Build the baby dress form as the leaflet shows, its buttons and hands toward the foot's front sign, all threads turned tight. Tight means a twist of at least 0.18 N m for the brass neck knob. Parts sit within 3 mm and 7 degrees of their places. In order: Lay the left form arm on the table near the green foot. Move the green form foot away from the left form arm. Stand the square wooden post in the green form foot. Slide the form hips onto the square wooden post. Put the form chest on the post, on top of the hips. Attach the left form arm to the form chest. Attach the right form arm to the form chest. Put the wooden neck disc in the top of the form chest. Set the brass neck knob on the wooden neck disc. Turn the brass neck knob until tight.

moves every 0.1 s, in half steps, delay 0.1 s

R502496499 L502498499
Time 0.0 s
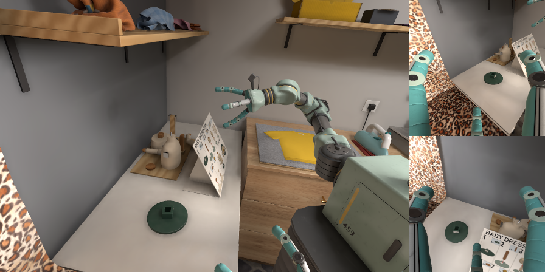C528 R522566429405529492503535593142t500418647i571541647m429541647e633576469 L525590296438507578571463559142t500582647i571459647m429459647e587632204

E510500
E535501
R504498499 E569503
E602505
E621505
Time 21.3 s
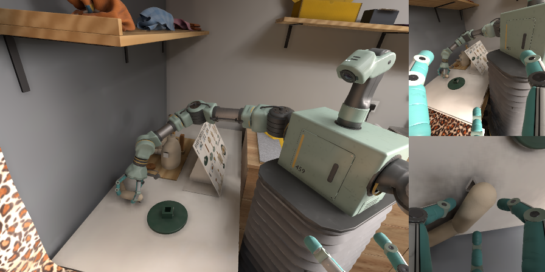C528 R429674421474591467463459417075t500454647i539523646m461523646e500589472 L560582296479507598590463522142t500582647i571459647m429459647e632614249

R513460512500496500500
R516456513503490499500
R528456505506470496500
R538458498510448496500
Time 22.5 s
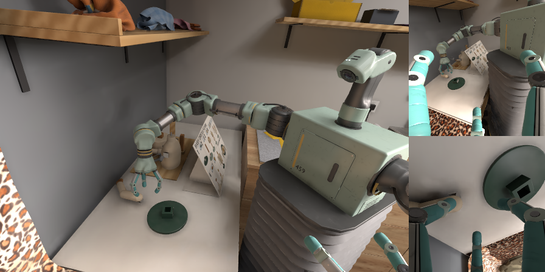C528 R451659415505597477545478414075t500454647i539523646m461523646e498578471 L560582296479507598590463522142t500582647i571459647m429459647e632614249

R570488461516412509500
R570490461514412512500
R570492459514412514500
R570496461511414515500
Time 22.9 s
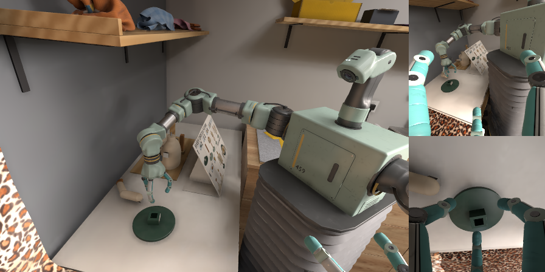C528 R462658409509599491584488447075t500454647i539523646m461523646e496574467 L560582296479507598590463522142t500582647i571459647m429459647e632614249

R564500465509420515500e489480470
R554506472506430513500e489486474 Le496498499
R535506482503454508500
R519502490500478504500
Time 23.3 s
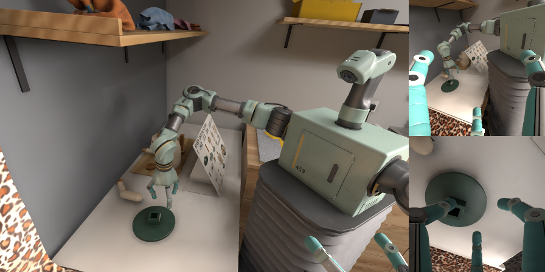C528 R473658403502600500600498493075t500454647i539523646m461523646e495570463 L561582296479507598590463522142t500582647i571459647m429459647e632614249

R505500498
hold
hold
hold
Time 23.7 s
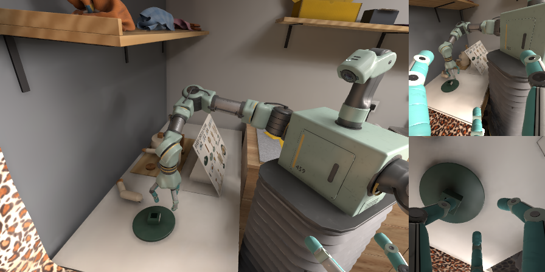C528 R475659401500600500600500503075t500454647i539523646m461523646e494570462 L561582296479507598590463522142t500582647i571459647m429459647e633614249

hold
R501498503
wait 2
R478502485t500501500i499499500m501499500
R458508466500498500500t500509499i490494499m510494499
R440520450t500503500i497498500m503498500
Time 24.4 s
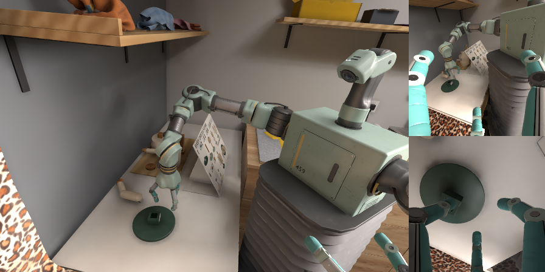C528 R474659401500600500600500503075t500454647i539523646m461523646e494570462 L561582296479507598590463522142t500582647i571459647m429459647e633614249

R440536450t500508499i491494499m509495499
R456552465t500500501i502501501m499501501
R477562482m498501501
R494560498
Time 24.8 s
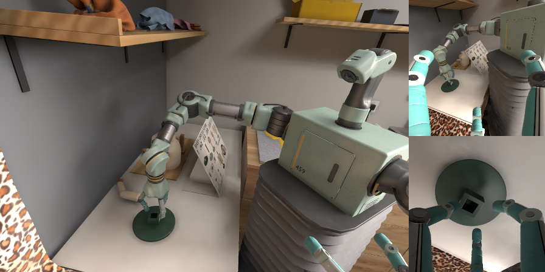C528 R464665393500600500600500504059t500461646i532518646m468519646e490574451 L560582296479507598590462522142t500582647i571459647m429459647e633614249

R501548503t500499500
R503528503
R502512501
hold
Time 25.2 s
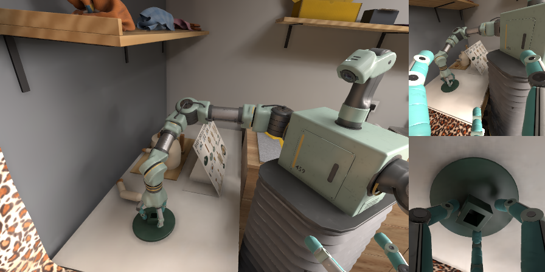C528 R463674392500600500600500504066t500459647i536520647m465520647e490580448 L561582296479507598590463522142t500582647i571459647m429459647e633614249

hold
hold
Rt500505500i496498500m504498500
Ri495497500m505497500
Rt500505500
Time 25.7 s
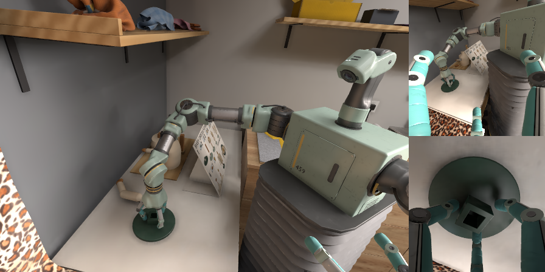C528 R463674392500600500600500504065t500460647i535520647m465520647e490580448 L561582296479507598590463522142t500582647i571459647m429459647e633614249

Rt500505500i495497500m505497500
Rt500506500i495497500m505497500
Rt500502500i495497500m505497500
Ri498499499m501499499
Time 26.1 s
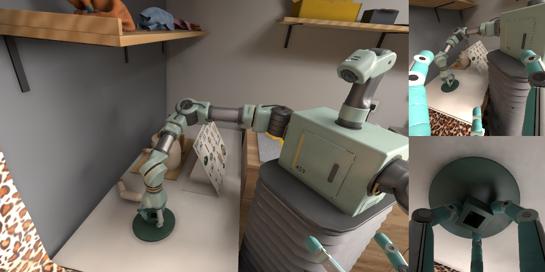C528 R463674392500600500600500504052t500466647i529517647m471517647e490580448 L561582296479507598590463522142t500582647i571459647m429459647e633614249

Rt500512496i486492494m514492495
Rt500523491i473485486m526485487
Rt500530486i465480479m534481479
Rt500529487i466481480m534482480
Rm533482481
R504494501
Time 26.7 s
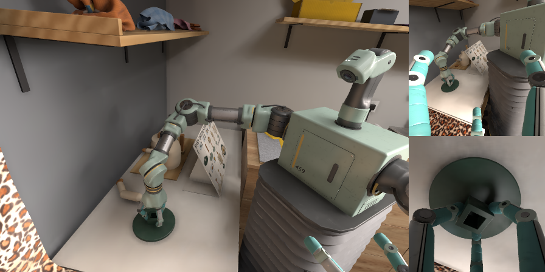C528 R463675392500600500600500504045t500469646i527515646m473514646e490580448 L560582296479507598590463522142t500582647i571459647m429459647e633614249

R504488501
R504482501
R504474501
R504468501
R504462501
R503456497
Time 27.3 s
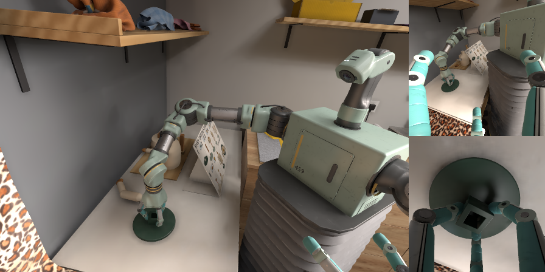C528 R464674393500600501600499504046t500469646i527515646m473515646e490580448 L560582296479507598590462522142t500582647i571459647m429459647e633614249

R515458491
R530466484
R551458475
R567464469e496486483
